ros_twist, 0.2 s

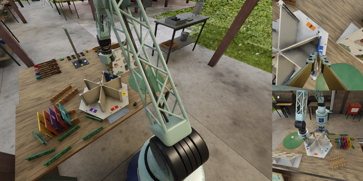R 842 -138 176, 0 0 -100, 50 -87 0, 4. Base. Camera 43 162 848, 53 -40 -74, -61 -80 0

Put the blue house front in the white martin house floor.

twist: {linear: {x: 0.000, y: 0.000, z: 0.000}, angular: {x: 0.00, y: 0.00, z: 0.00}}
gripper: {position: 0.016}
cmd_vel: {linear: {x: 0.000, y: 0.000}, angular: {z: 0.00}}
